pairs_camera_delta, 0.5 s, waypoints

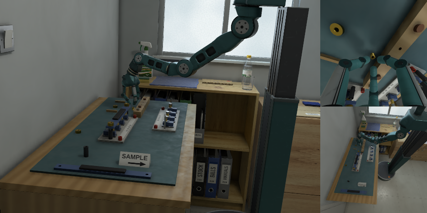R -149 -27 1904, 9 96 25, 99 -5 -16, 22, tips 0 -19 153, 16 9 152, -17 10 152. Base. Camera 1409, 5 -96 -27

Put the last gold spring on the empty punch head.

position x=-1 y=+31 z=+8 rotation rx=+0.4 ry=+0.0 rz=+0.1 grip=-1 thumb thumb_x=+0 thumb_y=+0 thumb_z=+0 index index_x=+0 index_y=+0 index_z=+0 middle middle_x=+0 middle_y=+0 middle_z=+0
